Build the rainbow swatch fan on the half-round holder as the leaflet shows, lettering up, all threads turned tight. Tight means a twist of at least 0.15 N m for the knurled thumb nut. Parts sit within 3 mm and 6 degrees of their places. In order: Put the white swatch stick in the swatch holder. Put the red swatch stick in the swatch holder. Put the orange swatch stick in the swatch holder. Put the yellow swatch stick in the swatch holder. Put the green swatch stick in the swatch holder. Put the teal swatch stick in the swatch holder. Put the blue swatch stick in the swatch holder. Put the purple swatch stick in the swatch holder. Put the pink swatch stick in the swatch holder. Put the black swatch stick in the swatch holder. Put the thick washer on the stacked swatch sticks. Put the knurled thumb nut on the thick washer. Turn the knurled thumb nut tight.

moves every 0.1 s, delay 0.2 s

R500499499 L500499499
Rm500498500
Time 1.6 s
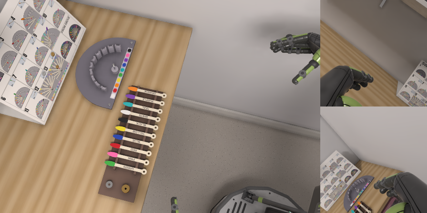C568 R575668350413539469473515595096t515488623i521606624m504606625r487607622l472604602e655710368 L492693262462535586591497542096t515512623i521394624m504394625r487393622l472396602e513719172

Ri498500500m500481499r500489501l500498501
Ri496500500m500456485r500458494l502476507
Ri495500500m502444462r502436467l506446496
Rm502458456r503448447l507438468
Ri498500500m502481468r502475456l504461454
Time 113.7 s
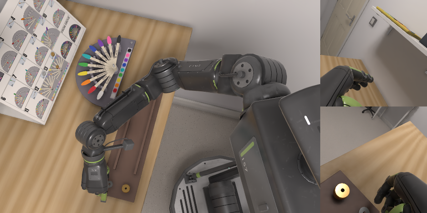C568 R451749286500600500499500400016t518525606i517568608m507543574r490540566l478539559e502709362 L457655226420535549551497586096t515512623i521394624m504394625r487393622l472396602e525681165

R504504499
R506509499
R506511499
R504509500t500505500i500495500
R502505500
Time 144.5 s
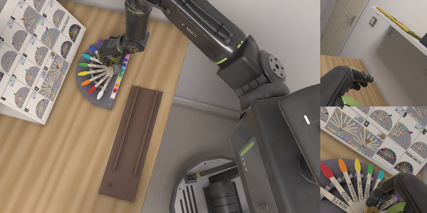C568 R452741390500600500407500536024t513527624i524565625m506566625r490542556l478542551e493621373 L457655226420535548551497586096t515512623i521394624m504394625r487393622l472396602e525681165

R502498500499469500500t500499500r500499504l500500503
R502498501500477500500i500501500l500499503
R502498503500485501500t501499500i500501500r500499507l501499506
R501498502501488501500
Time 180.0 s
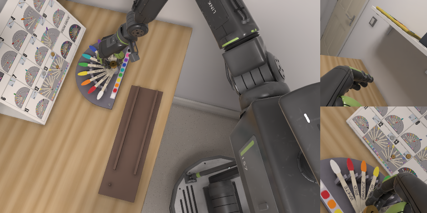C568 R452741390500600499400500494020t514530624i524564626m506564625r490542556l478542551e512627395 L457655226420535548551497586096t515512623i521394624m504394625r487393622l472396602e525681165

R501498499501523500500t500501500i500499500m499500500r500499500
R501498499501513500500t500498500i500502500m500502500e483499476
Rt501496500i500504500m500504500r500499500
Rt501496500i500505500m500504500
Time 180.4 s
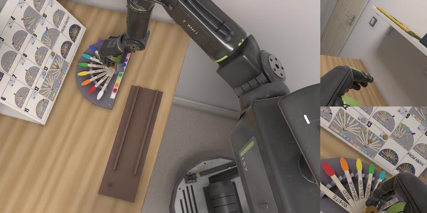C568 R452741390500600500407500537021t514529624i523564626m506564625r490543556l478542551e493622374 L456655226420535548551497586096t515512623i521394624m504394625r487393622l472396602e525681165

hold
Ri500503500r500499502l500499503
R501499500500498500500t501499500r500499506
R501499500500492500500l501498506
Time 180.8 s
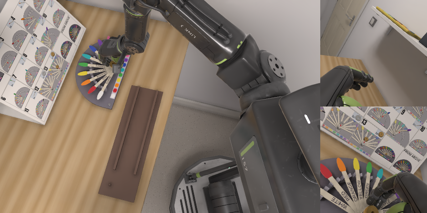C568 R452741390500600500409500541029t514525624i524569626m506569625r490542556l478542551e491621371 L457655226420535548551497586096t515512623i521394624m504394625r487393622l472396602e525681165

R501498500500484500500l500499504
R502498500499476500500m500501500r500500502l500500503
R502499500499472500500r500500502l500500502
R502499500499470500500r500500502
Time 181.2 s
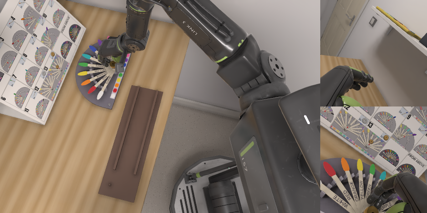C568 R452741390500600500405500530031t515524624i524570626m506569625r490541562l478540556e495622376 L457655226420535549551497586096t515512623i521394624m504394625r487393622l472396602e525681165

R501498500500475500500r500500502
R502498502501483501500r500500502l501500501
R501498502500487501500
R501498500500489500500
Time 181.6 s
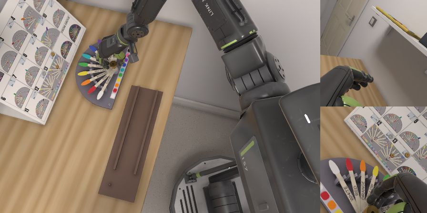C568 R452741390501600500401501489031t515524624i524570626m506570625r490541564l478540558e514628396 L457655226420535549551497586096t515512623i521394624m504394625r487393622l472396602e525681165

R500500496500488500500r500500501l500499501
R500499497500487500500
R500499497499487500500
R500498498500488500500
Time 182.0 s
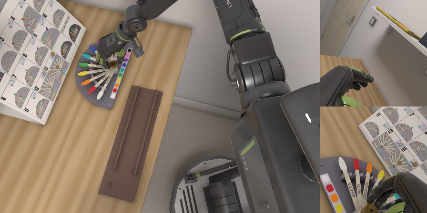C568 R453741391500600500403500474032t515524624i524570626m506570625r490541565l479540559e532644408 L457655226420535549551497586096t515512623i521394624m504394625r487393622l472396602e525681165

R501498499500489500500
R502498500500486500500
R502499500500474500500
R501499500500462500500
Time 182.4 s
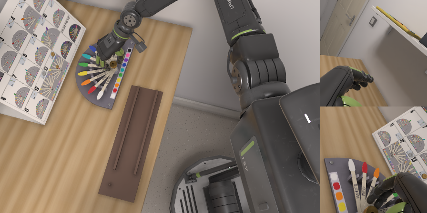C568 R452741390501600500411500454032t515524624i524570626m506570625r490541566l479539560e534650409 L457655226420535548551497586096t515512623i521394624m504394625r487393622l472396602e525681165

R500498500499455501500t500504500i500494499m500495500
R501499501500451500500
R501499501500455500500t500504500i500494500m500495500
R501499500500470499500t500504500i500501500m500496500
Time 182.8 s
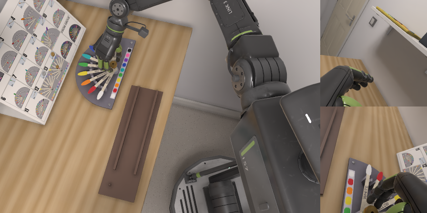C568 R452741391500600500444500417030t515524624i524569626m506569625r490541566l479539560e531663408 L457655226420535548551497586096t515512623i521394624m504394625r487393622l472396602e525681165

R502499500501487499500t500500499i500499500m500499500
R503499500501501499500t500507499i499496499m500497499r500500499l500500499
R503499500501516500500t501511497i499493498m500495497r500500497l501500497
R502499500501534500500t501514496i499493498m500494497
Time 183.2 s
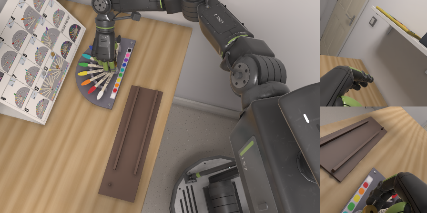C568 R452741391500600499488499401023t515528624i524566625m506564626r490541566l479539560e522676403 L456655226420535548551497586096t515512623i521394624m504394625r487393622l472396602e525681165

R502498499501546500500t502514496i499493498m500493497r500500497
R502498499500547501500t503515495i499492498m500491497r500500497l501501497
R502498498500544501500t503517494i499491497m500490496
R501498499500538500500r500500497
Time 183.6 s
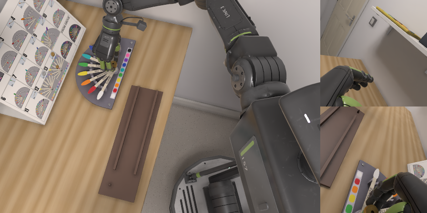C568 R452741391501600500447501415019t514530623i524565625m506565625r490540563l479539557e531665408 L457655226420535549551497586096t515512623i521394624m504394625r487393622l472396602e525681165

R501498498500526500500t503517495r500500497l500500498
R501498498500516501500l500500498
R501498499500513501500r500501497l500500498
R501498500500513500500
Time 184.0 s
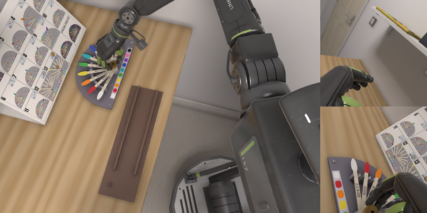C568 R452741391501600500411501454019t514530623i524564625m507564625r490540560l479540554e533650409 L457655226420535548551497586096t515512623i521394624m504394625r487393622l472396602e525681165

R501497500501512500500
R501497500501512500500t504516495i498492498m499491497r499501499l500501499e481473490
R502497501500513501500
R501497499499512501500e450458467
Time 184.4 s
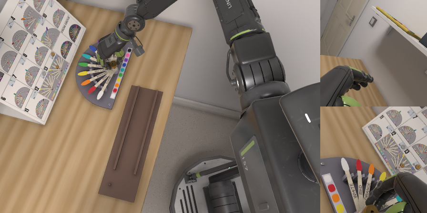C568 R452741391500600500404500471019t515531624i524564625m507564625r491541557l479540552e531643407 L457655226420535548551497586096t515512623i521394624m504394625r487393622l472396602e525681165

R501498497500512500500t501515495m500492497r500501499l500501499
R500498497500519499500t500514495m500493497
R501498498500526500500t501514496i499492498r500501499
R501498499501530500500i499493498
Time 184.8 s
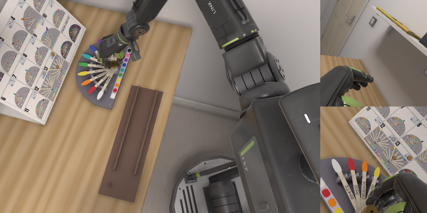C568 R452741391500600500401500489019t516531624i524565625m506563625r490542556l478541551e512627394 L457655226420535548551497586096t515512623i521394624m504394625r487393622l472396602e525681165

R501498499501529500500t503510497i499496499m500495498
R501498499501522500500t501503499i500499499m500498499
R501498500501513500500t501499500i500502500m500501500
R501498500500501500500t501497500i500504500m500503500
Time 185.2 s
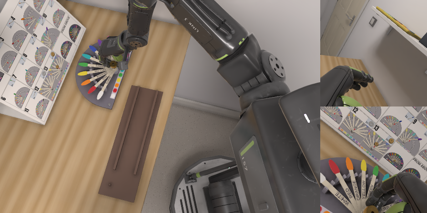C568 R452741390500600500404500529019t514530624i524564625m506564625r490543556l478542551e493622375 L457655226420535548551497586096t515512623i521394624m504394625r487393622l472396602e525681165

R501498500500490500500t501496500i500504500m500503500
R501498501500479500500t501497500
R502498501500472500500i500501500
R502498501499469500500i500501500m500502500r500498504l501498502e555515560
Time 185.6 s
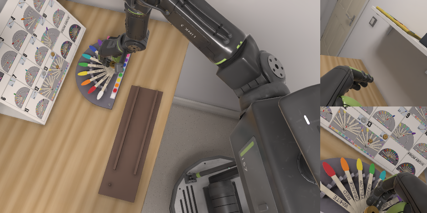C568 R452741390500600500405500532026t514527624i524567625m506567625r490543556l478542551e492622373 L457655226420535549551497586096t515512623i521394624m504394625r487393622l472396602e525681165

R502498500499473500500r500499503l501498505e564526561
R502498502500481501500t500499500r500498507l500499504
R502498502501486501500t500499501r500499504l499501504e553540537
R501498500501488500500i500501501l500499504
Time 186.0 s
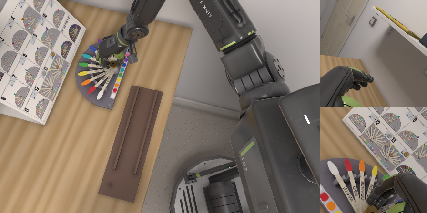C568 R452741390500600499400500491029t514525624i524569625m506569625r490541558l479540553e513628395 L457655226420535549551497586096t515512623i521394624m504394625r487393622l472396602e525681165

R500500497500488500500r500500502l501499504
R500500497500487500500t501500500r500500502
R500499497499487500500r500500502
R500498498499488500500r500500502
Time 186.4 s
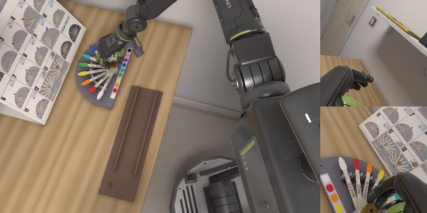C568 R453741391500600501404500474031t514524624i524570625m506569625r490540562l478540557e532644408 L457655226420535549551497586096t515512623i521394624m504394625r487393622l472396602e525681165

R501498499500488500500r500500502
R502498500501483500500
R501498501500470500500
R501498500499460500500t500502500i500496499m500498500
